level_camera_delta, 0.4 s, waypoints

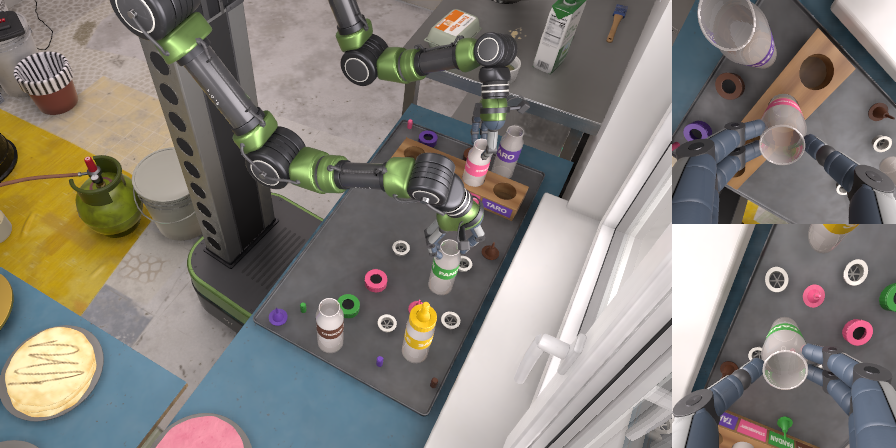R 237 980 683, 0 100 0, -100 0 -6, 37, tips 0 -27 145, 12 26 146, -12 27 147. L 348 973 979, 0 100 0, 7 0 -100, 36, tips 0 26 145, 12 -27 147, -12 -26 146. Base. Camera 1137, -1 79 61, 100 1 0

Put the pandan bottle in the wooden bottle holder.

R499498501500501500482t500522492i500484495m500481494 L502486502500501500512t500507500i500493500m500493500 B500500500
